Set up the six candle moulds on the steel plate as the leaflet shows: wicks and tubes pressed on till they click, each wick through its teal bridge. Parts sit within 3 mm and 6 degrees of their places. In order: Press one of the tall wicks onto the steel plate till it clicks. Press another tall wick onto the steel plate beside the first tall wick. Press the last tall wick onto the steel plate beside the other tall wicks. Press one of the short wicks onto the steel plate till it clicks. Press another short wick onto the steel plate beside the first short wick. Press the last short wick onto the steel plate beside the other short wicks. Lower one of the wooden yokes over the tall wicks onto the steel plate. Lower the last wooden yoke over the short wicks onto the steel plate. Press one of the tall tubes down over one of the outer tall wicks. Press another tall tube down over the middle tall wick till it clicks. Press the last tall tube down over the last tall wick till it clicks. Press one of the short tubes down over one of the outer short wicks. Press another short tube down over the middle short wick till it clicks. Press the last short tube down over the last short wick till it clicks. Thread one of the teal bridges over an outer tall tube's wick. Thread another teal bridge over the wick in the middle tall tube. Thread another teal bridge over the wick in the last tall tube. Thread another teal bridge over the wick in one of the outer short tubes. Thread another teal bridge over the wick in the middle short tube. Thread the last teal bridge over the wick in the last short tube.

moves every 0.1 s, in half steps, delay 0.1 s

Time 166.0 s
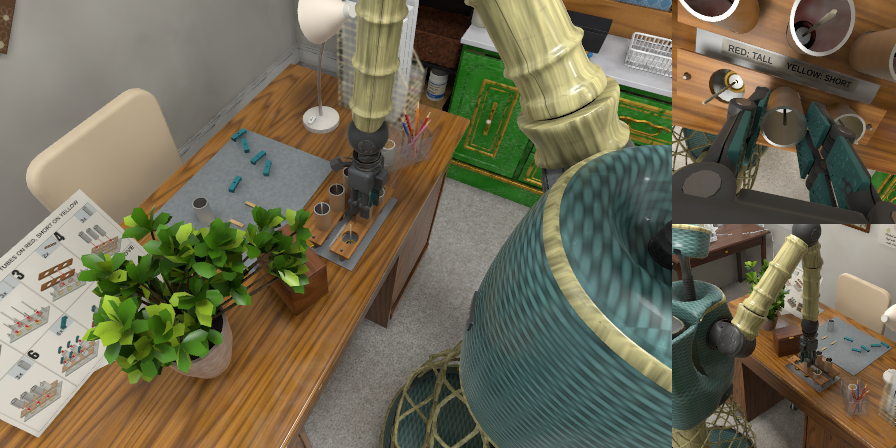C553 R510708422499600500551500586038e523531416

R501520498
R501514498
R498510499
R500506500
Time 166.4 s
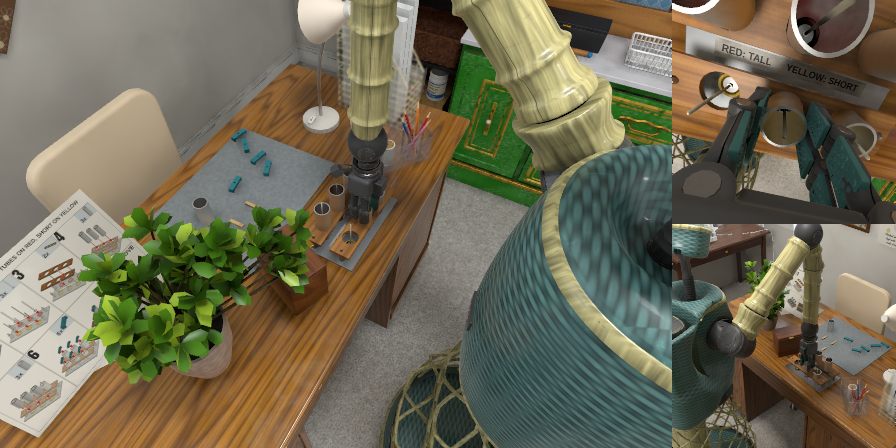C553 R510713422499600500552500586038e517535417

R500504500
hold
hold
hold
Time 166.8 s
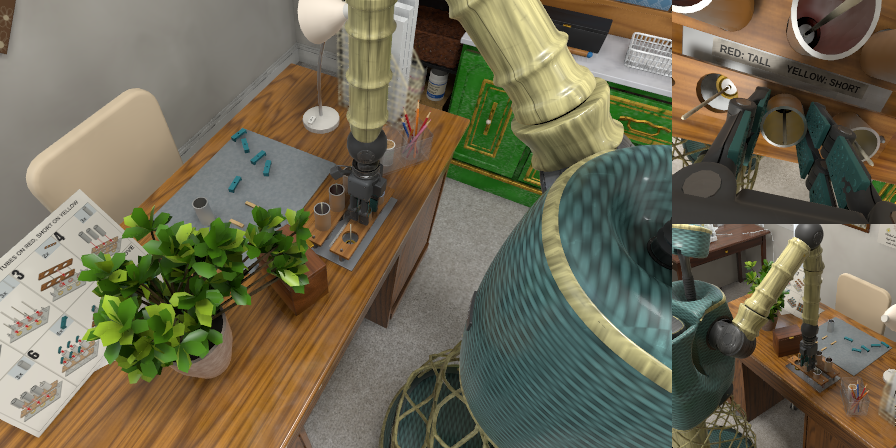C553 R509714422500600500552500586038e516536417

R501504498
R501510498
R500512500
R500516500
R498516499
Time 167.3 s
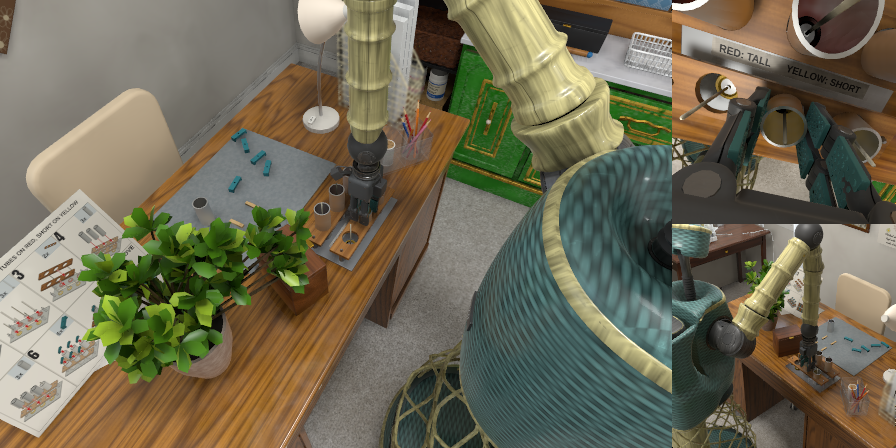C553 R510714422499600500552500586038e516537417

R498518499
hold
hold
R498512499
R498506499
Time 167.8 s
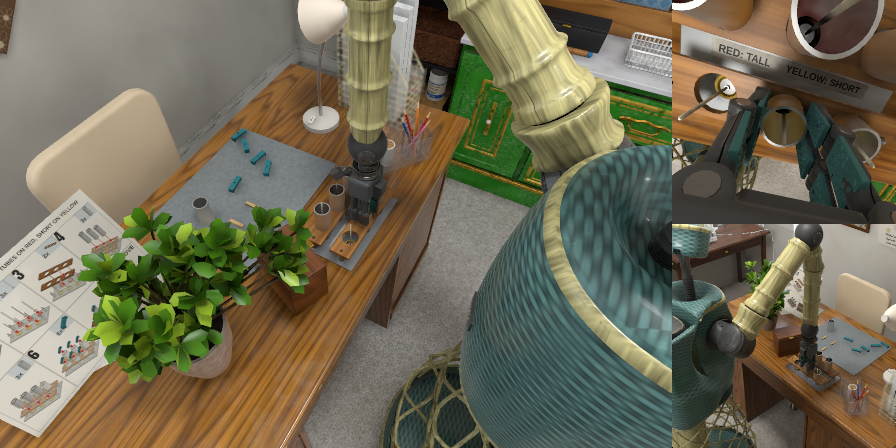C553 R510714422499600501551500586038e515537417

R498504499
R498502499
R498500499
hold
hold
R498496499
R498494499
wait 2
R498494499500500500516
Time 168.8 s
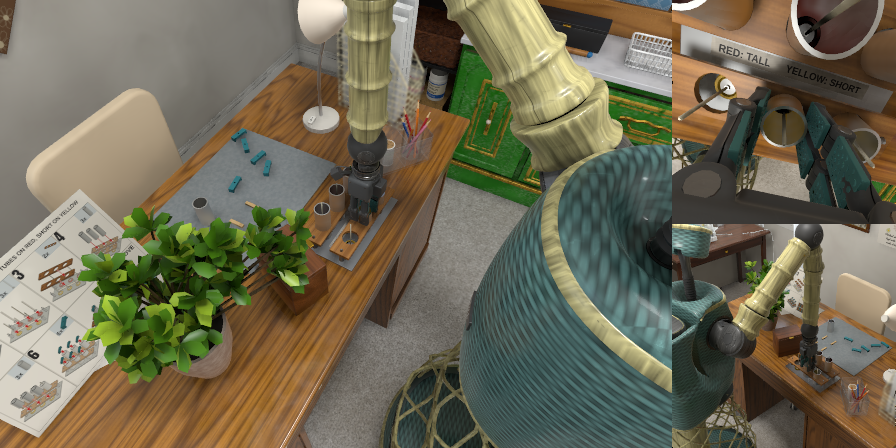C553 R510714422499600500551500586038e516537416

hold
hold
hold
R501492498
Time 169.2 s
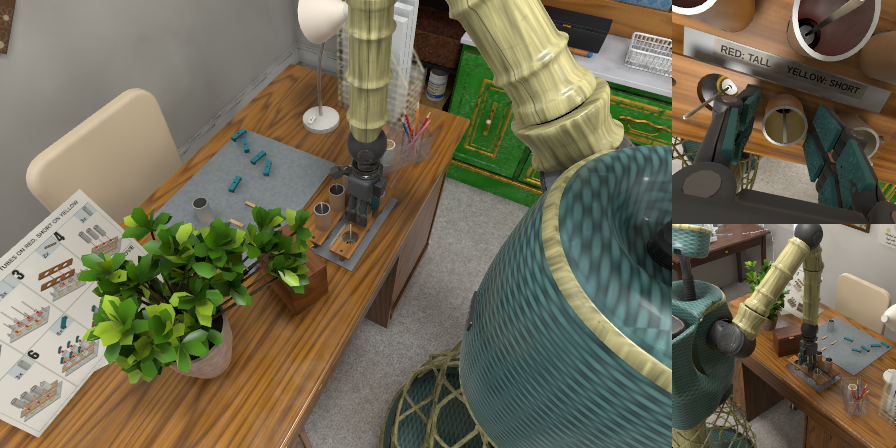C553 R509714422499600501551500586054e516536416

R501474498
R494448501
R482422501
R460416502
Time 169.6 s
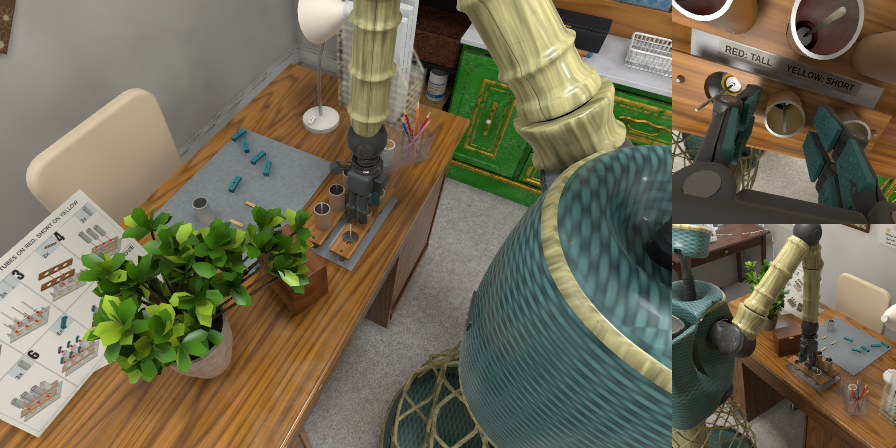C553 R509710422499600500551500586055e522531416

R431430504
R407450508
R394470508e500506513
R391486508498500499504
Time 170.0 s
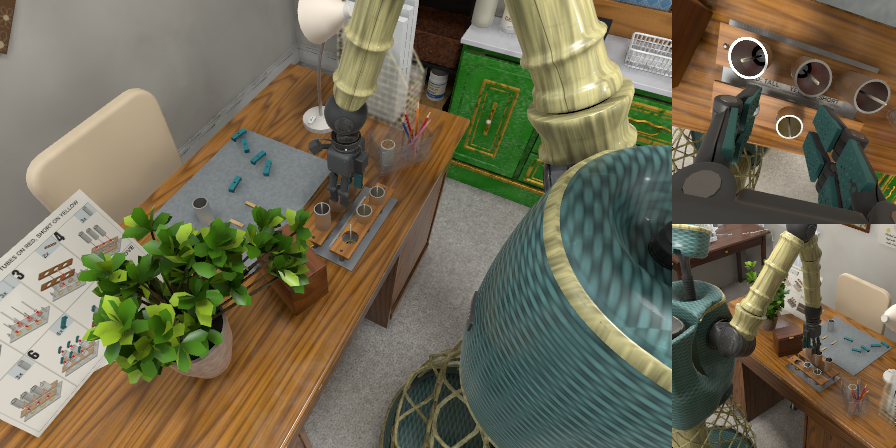C553 R495692423499600501551500586055e535522414

R390496510
R391504508
R390510507
R390514507
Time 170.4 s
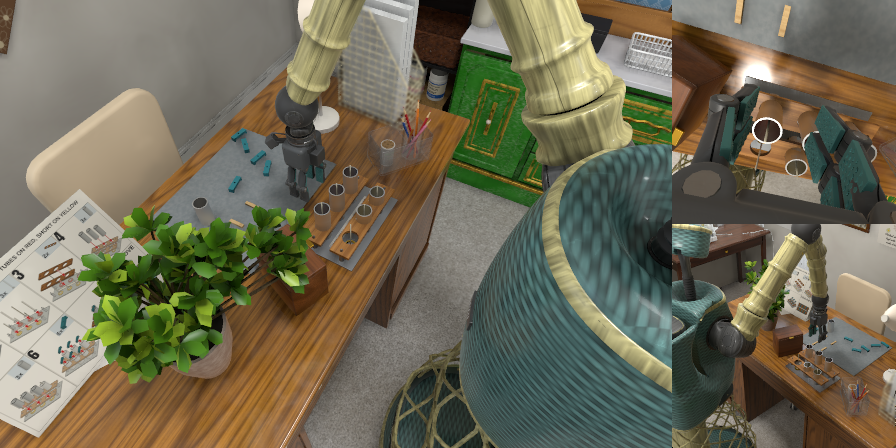C553 R472691425501600500551500586059e528527417

R391516508
R393518509
R391520508e444554506
R391520508e445558505
